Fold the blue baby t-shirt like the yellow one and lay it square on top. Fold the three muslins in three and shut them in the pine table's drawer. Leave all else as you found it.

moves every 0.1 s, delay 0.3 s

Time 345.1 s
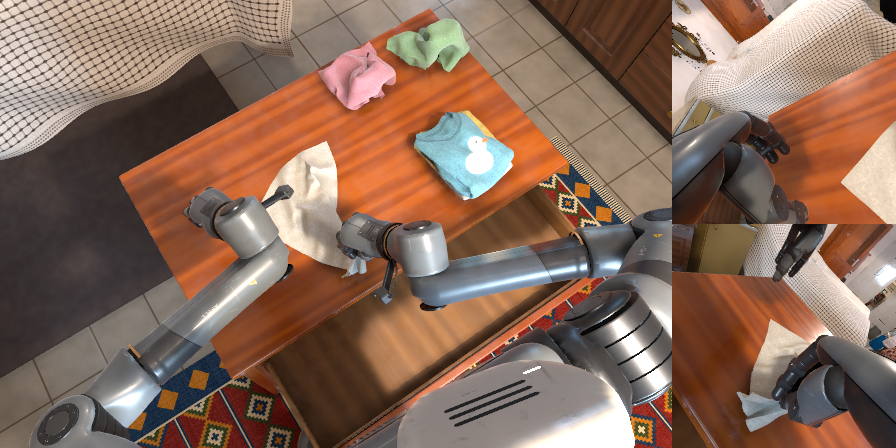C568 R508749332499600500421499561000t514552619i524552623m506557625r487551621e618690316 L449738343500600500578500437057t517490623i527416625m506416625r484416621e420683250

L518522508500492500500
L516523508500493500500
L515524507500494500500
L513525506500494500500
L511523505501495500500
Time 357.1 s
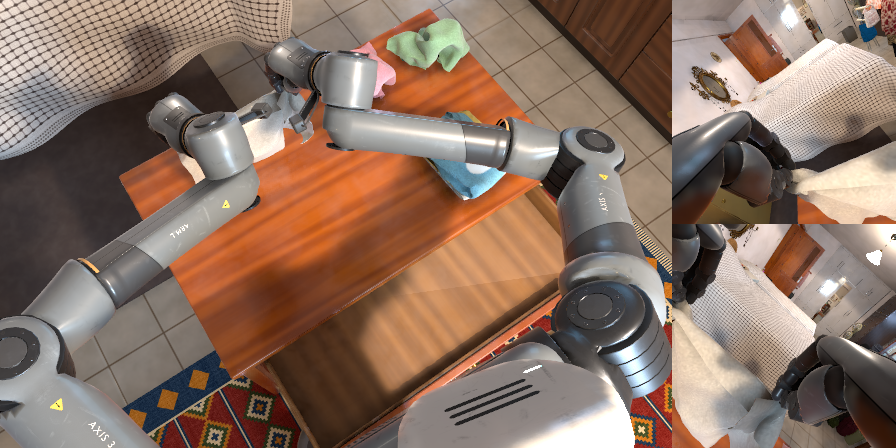C568 R476703392484597518435476572000t514552619i524552623m506557625r487550621e586678341 L437704370483597515573523435000t517453620i524442624m506443623r487447621e420645267

hold
hold
hold
hold
hold
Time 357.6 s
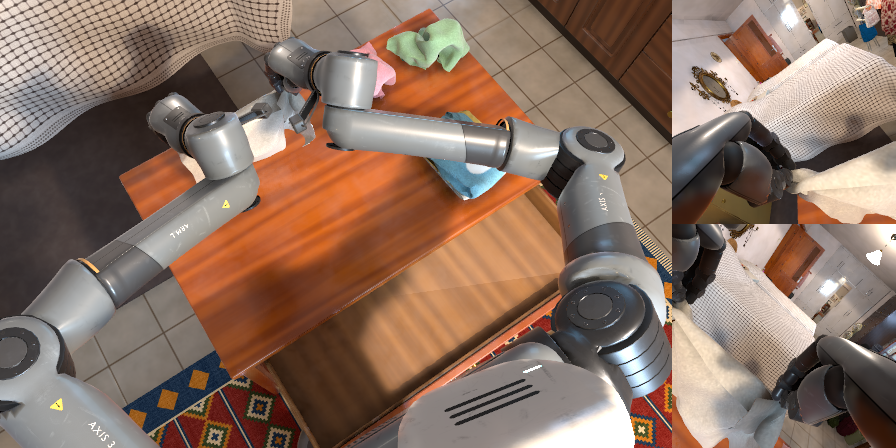C568 R476703392484597518435476572000t514552619i524552623m506557625r487550621e586678341 L437704370483597515573523435000t517453620i524442624m506443623r487447621e420645267

hold
hold
hold
hold
hold
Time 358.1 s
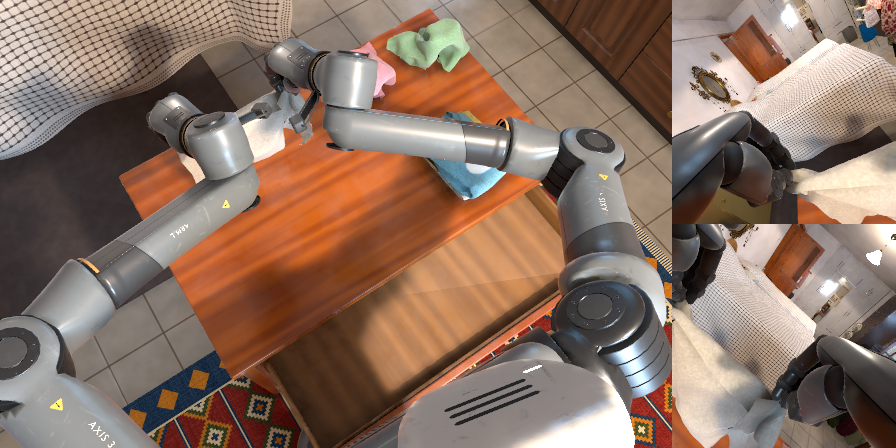C568 R476703392484597518435476572000t514552619i524552623m506557625r487550621e586678341 L437704370483597515573523435000t517453620i524442624m506443623r487447621e420645267

hold
hold
hold
hold
hold
hold
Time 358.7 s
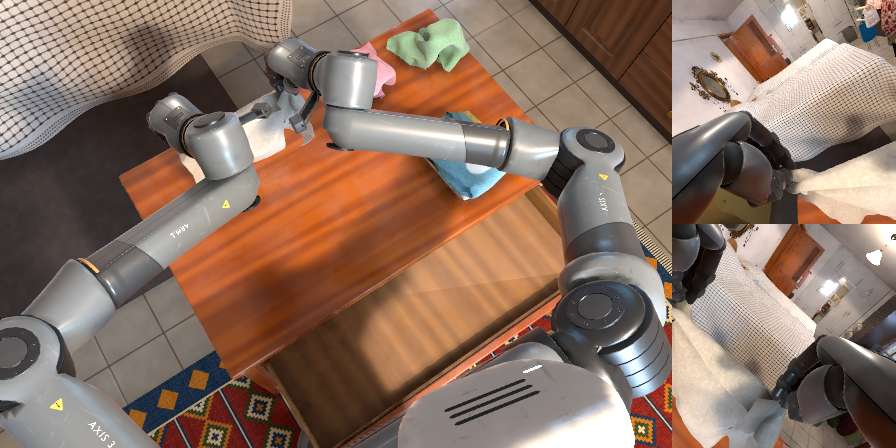C568 R476703392484597518435476572000t514552619i524552623m506557625r487550621e586678341 L437704370483597515573523435000t517453620i524442624m506443623r487447621e420645267

hold
hold
hold
hold
hold
R499503501 L500503500500501501500e500496500
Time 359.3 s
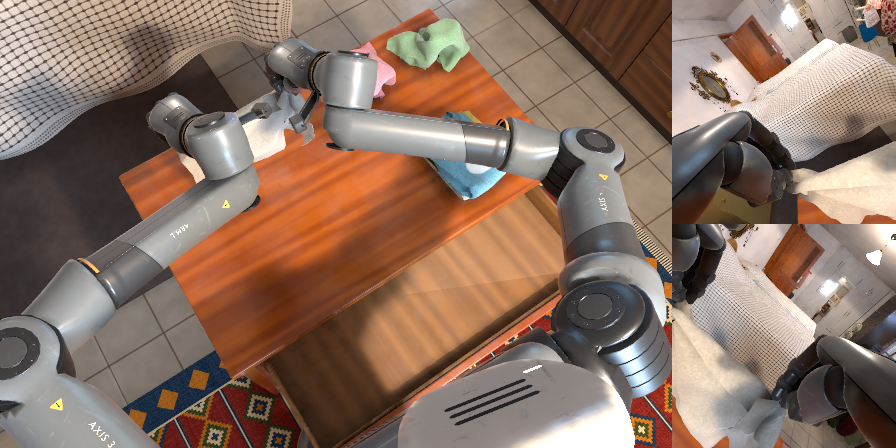C568 R476703392484597518435476572000t514552619i524552623m506557625r487550621e586678341 L437704370483597515573523435000t517453620i524442624m506443623r487447621e420645267

R499506502 L500506500e499498500
R498510502 L500508499e500500500
R498513503 L500511499501500500500
R498516503499500501500 L500514499501501501500
R498517503 L500517499
R499519500500501500500 L501517498500501500500
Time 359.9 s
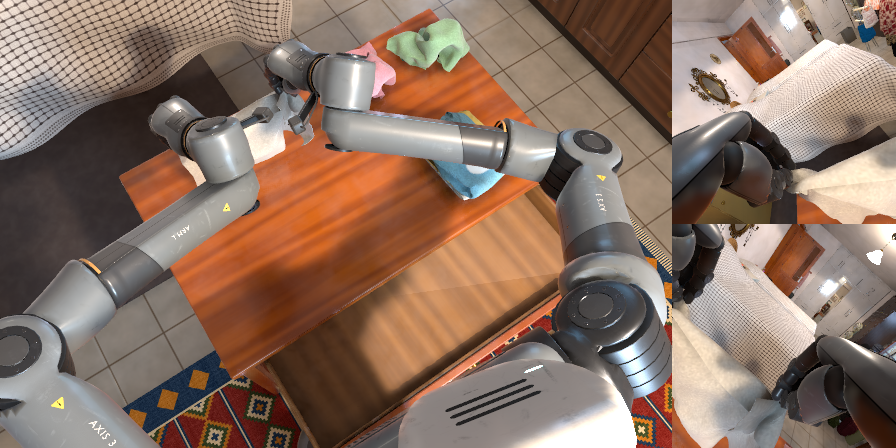C568 R476706393484597518435476572000t514552619i524552623m506557625r487550621e586678341 L437706369482597516572524434000t517453620i524442624m506443623r487447621e420645267

R501518497 L502517496
R503516494499500499500 L504516493499501499500
R505516492 L506516489
R507516490499500499500 L507516487499500499500
R507515488498500498500 L508516486498500498500e497501495
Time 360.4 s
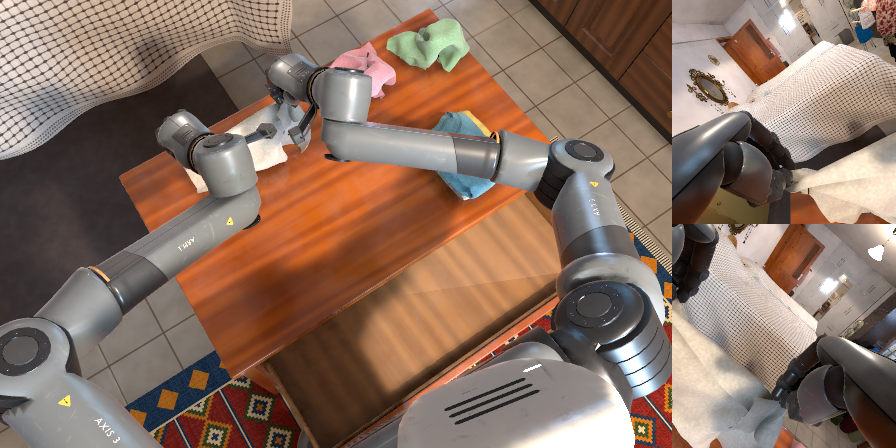C568 R475714393484597517435476573000t514552619i524552623m506557625r487550621e585683339 L438714368482597516571524433000t516453620i524442624m506443623r487447621e420649267

R507515486498500498500 L509515485498501498500e496500494
R507514486498500498500 L509515484498501498500e496503494
R508515487498500498500 L509515484498500498500e497503496
R507513488 L508514486498500498500
R508515488498500498500 L508515486
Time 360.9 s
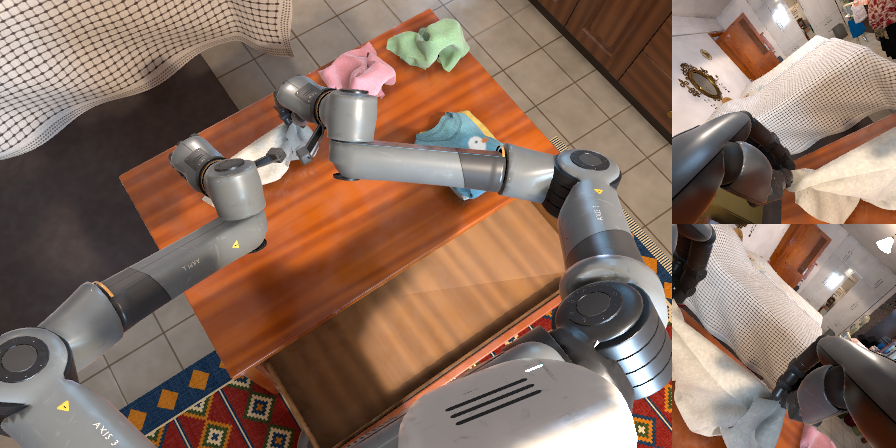C568 R479723386487598514435481573000t514552619i524552623m506557625r487550621e588685336 L442723360486598514570520432000t516453620i524442624m506443623r487447621e418652265

R507514488 L508514487499501499500
R507515488498500499500 L508514486498501498500
R506514488498500499500 L508514486498501498500
R507514488498500498500e506500497 L507515486
R507515487498500498500e506499497 L508515486498500499500
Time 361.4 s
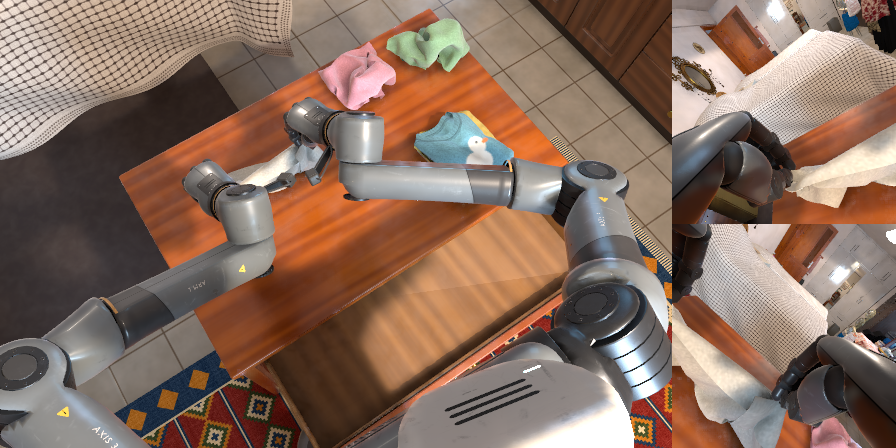C568 R483730379489599511434485574000t514552619i524552623m506557625r487550621e592689334 L447730352489599511570516431000t516453620i524442624m506443623r487447621e417655262

R507514487 L508514486498501498500
R508514487499500498500 L508513486499501498500
R508513487498500498500 L509513485499501498500
R507512486 L509513485498501498500
R508511486499500499500 L508511486e499501498
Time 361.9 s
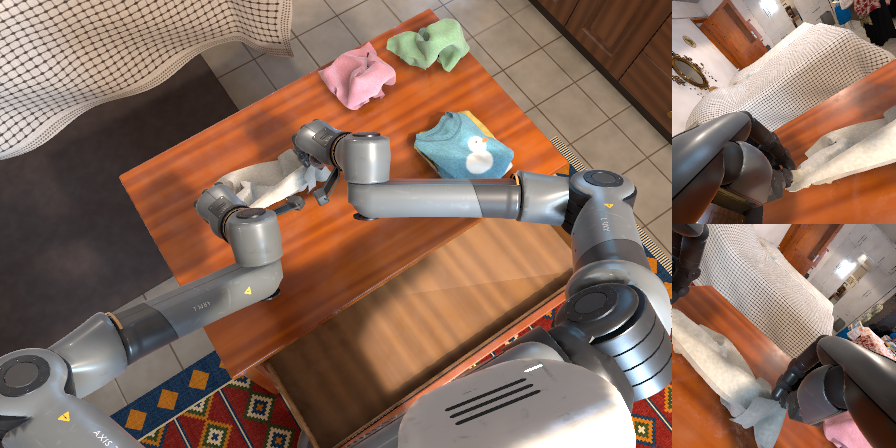C568 R487737372492599508434489574000t514552619i524552623m506557625r487550621e596690331 L451737345492599508570512429000t516453620i524442625m506443623r487447621e416659260

R509510487498500498500 L508511485498500499500e499501498
R508509486 L509510485498501499500e498502496
R508509485499500499500 L509509484e498502496
R508507485499500499500 L509508484499501499500
R508507485498500498500 L510508484
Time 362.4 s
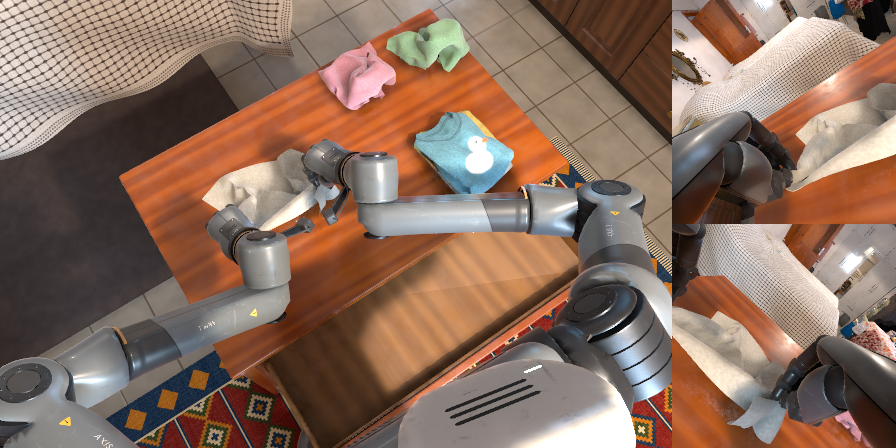C568 R491742365495600505434493575000t514552619i524552623m506557625r487550621e599692328 L456743336494600505569508428000t516453620i524442625m506443623r487447621e415661258

R508507485 L510508484499500499500
R509507485499500499500 L510508484498500498500
R509507484499500499500 L509508484498501498500
R509506483499500499500 L509508483e499501497
R509505483499499499500 L510507482499501499500e499500498
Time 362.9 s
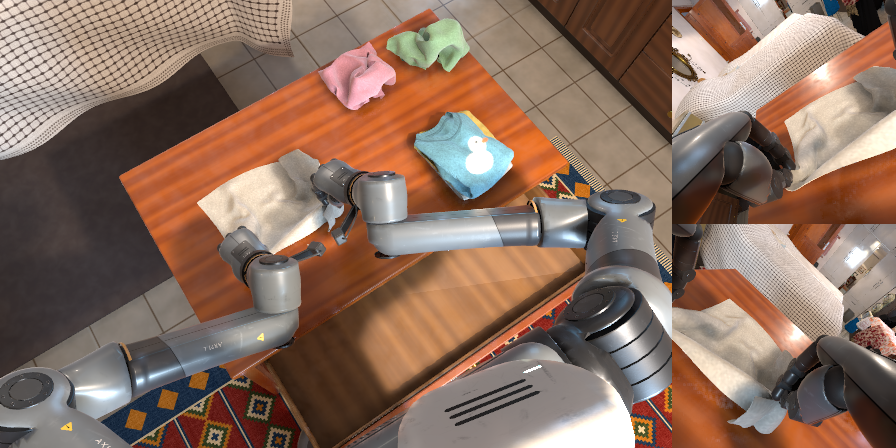C568 R496746356497600503434496575000t514552619i524552623m506557625r487550621e603694325 L461747327496600503569505427000t516453620i524442625m506443623r487447621e415664256

R509505484499500499500 L511506483
R509505484499500499500 L509506483499501499500
R509504484499500499500e508497496 L509505484
R507503485499500499500e507496498 L508504486499500500500
R506503488499500499500 L507503488499500500500
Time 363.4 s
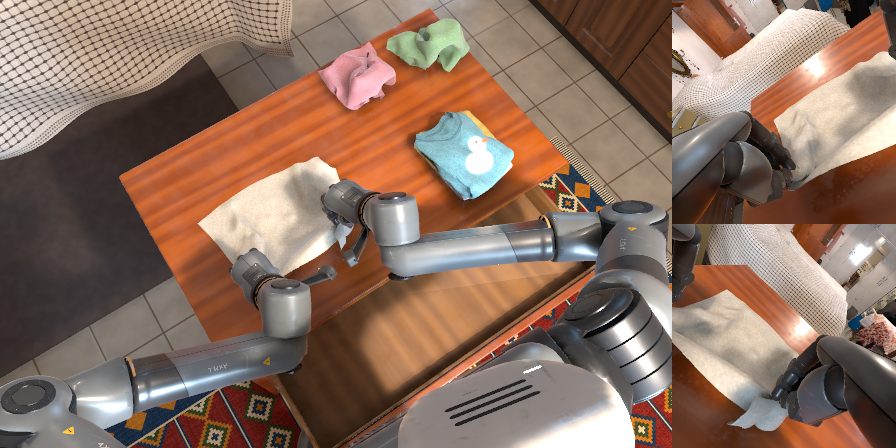C568 R501749347498600501433498575000t514552619i524552623m506557625r487550621e608694321 L467750318499600502567502426000t516453620i524442625m506443623r487447621e414666254

R505503492 L505503492499501499500
R503502495 L503502495
L502502497
R500501499
L500501500
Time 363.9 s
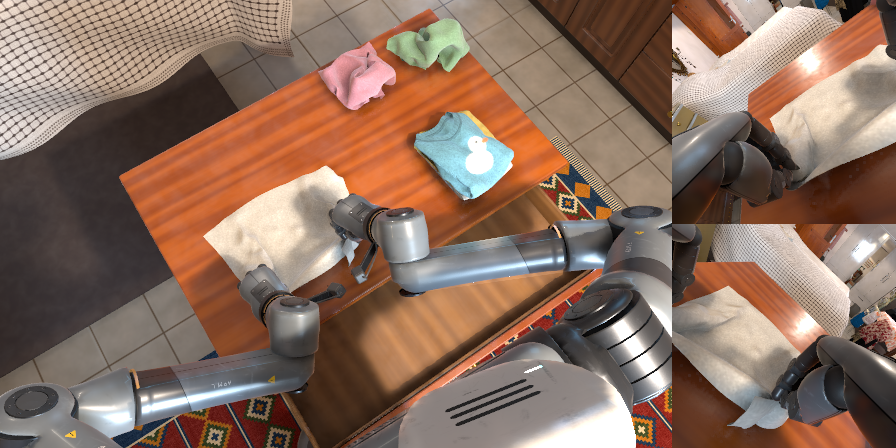C568 R505750341500600500433500575000t514552619i524552623m506557625r487550621e612694318 L470751311500600500567500425000t516453620i524442625m506443623r487447621e414668252

hold
hold
R500501500500498500500 L500501500500499500500
R501502500500496500500 L500502500
R501502499500494500500 L500503499500498500500
R501502499500492500500 L500504499500497500500
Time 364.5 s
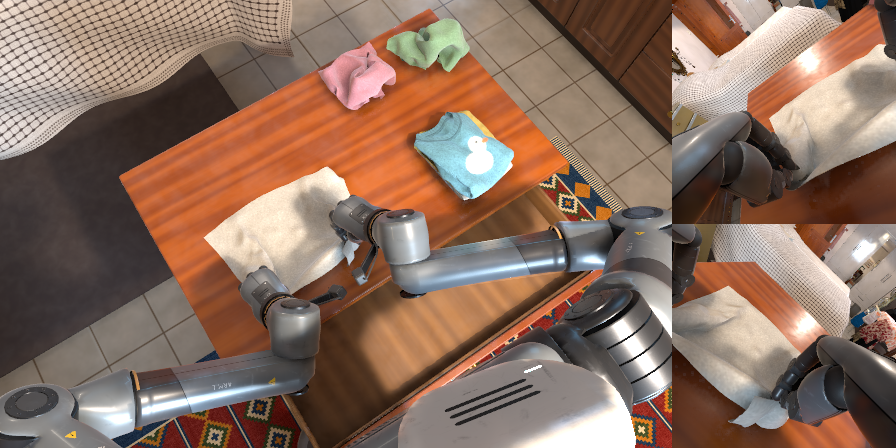C568 R505750340500600500433500574000t514552619i524552623m506557625r487550621e612694318 L470751311500600500567500425000t516453620i524442625m506443623r487447621e414669252

R501502499500490500500 L501504499500496500500
R501503499500487500500 L501504498500496500500
R502503499500486500500 L501505498500495500500
R502503499499486500500 L501505498500495500500
R502504499499486500500 L500505498500496500500
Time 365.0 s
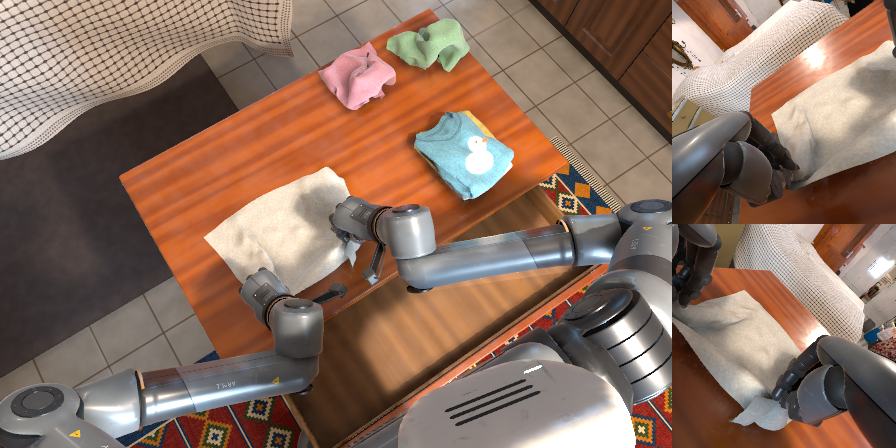C568 R505750340500600500423500563000t514552619i524552623m506557625r487550621e614691319 L471752310500600500571500429000t516453620i524442625m506443623r487447621e415670252

R502504499500486500500 L500505498500496500500e502501503
R501503499500485500500 L500504499500496500500
R501503499500485500500 L500504499500496500500
R502504498500486500500 L500504498499496500500
R502503498500485500500 L501504498500497500500
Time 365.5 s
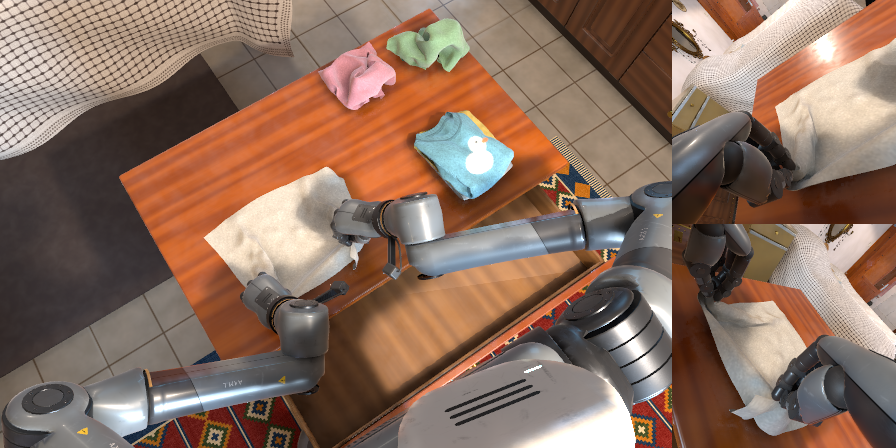C568 R506752339500600500408500540000t514552619i524552623m506557625r487550621e616684323 L471755309500600500576500436000t516453620i524442625m506443623r487447621e416673253

R501503498499483500500 L501504498500497500500
R501504499499482500500 L500505498500496500500
R501505499500482500500 L500505499500496500500
R501504499500483500500 L501505499500497500500
R502503499499483500500 L501504499500497500500
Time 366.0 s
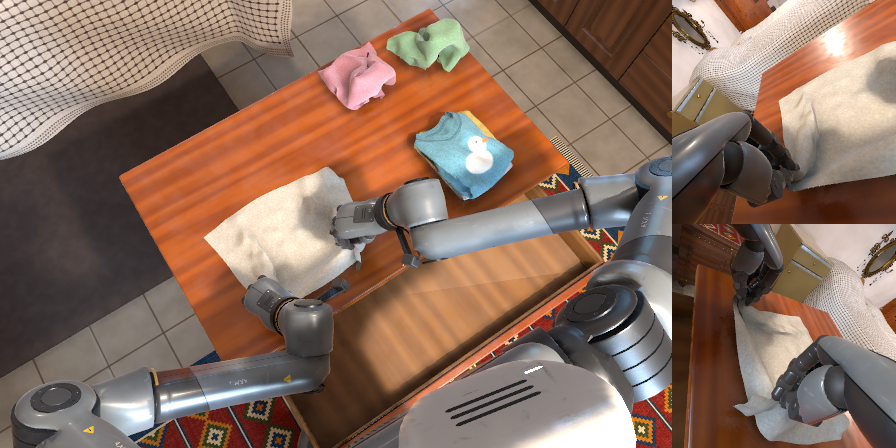C568 R507753338500600500401500510000t514552619i524552623m506557625r487550621e615675329 L471756308500600500581500441000t516453620i524442625m506443623r487447621e417675253

R502503498499484500500e488479514 L500503499500497500500
R501504498500486500500 L500503498500498500500
R501503499500489500500 L500503498500498500500
R501502498500493499500 L500503498
R501501498500495499500 Lt504478489
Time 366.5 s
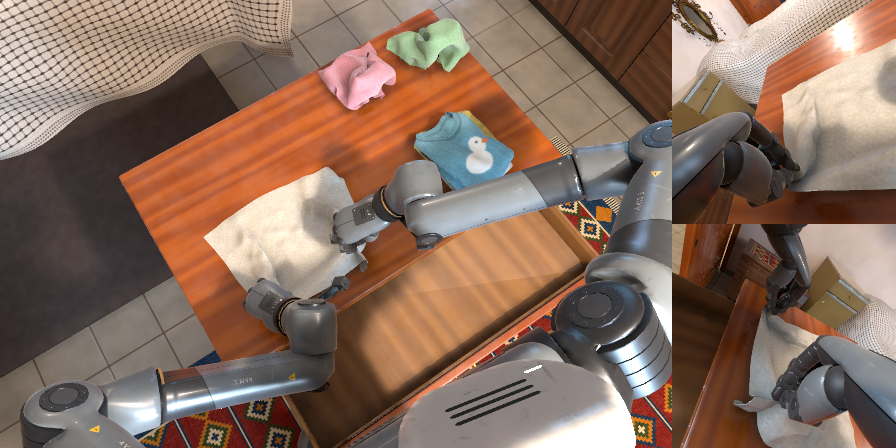C568 R508755338499600500402499478000t514552619i524552623m506557625r487550621e610665336 L471758308500600500584500446000t516453620i524442625m506443623r487447621e419678254

R501501499t506511494i499491496m500491496r500502500 L500501499t503485493i499515494m500506498r500499500
R502501499500499500500t504496501i500499500m500497498r500505500 L500501499t501501500i500506498m500501500r500496500
R502502499500499500500t502484504i501507501m500502499r499507500 L500501499t500512503i500499500m500498501r499494500
R502501499t502484505i500505502m500501500 L500501498t500513503m500497501r499494500
R502501499500499500500t502482504i501509501m500506500r499508500 Lt500516503i501495500m500494501r499494500
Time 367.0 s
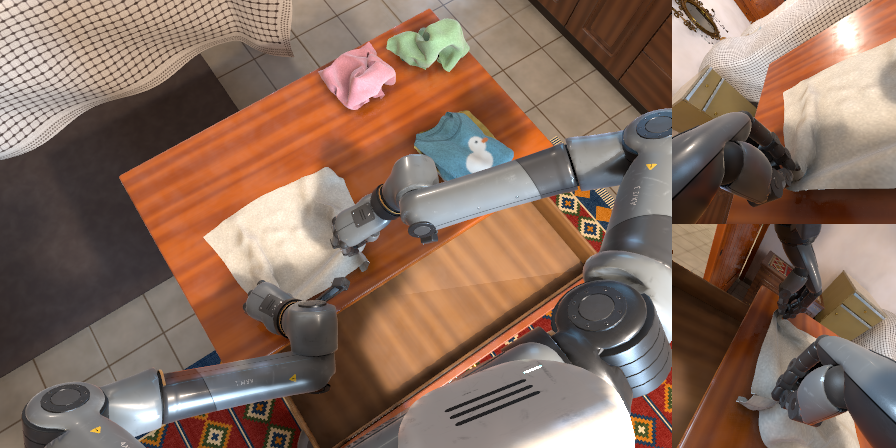C568 R508755337500600500405500468000t514551619i524552623m506557625r487551621e607663338 L471758307500600500585500447000t517453620i524442625m506443624r487447621e419678253

R503501500t501492501i500504500m500503500r500504500 L499500499t500507501i500497500m500497500r500497500
R503501500500499500500t501492500i501507500m500507500r499507500 L499500499t500506500i501494500m500494500r499494500
R502501500t501498500i500502500m500501500r500502500 L499500499t500501500i500498500m500498500r500498500
R503501501t500494500i501506500m500506500r499507500 L498500498t500505500i501494500m500494500r499494500
R503500501t500498500i500502500m500502500r500503500 L498500498t500502500i500498500m500498500r500498500
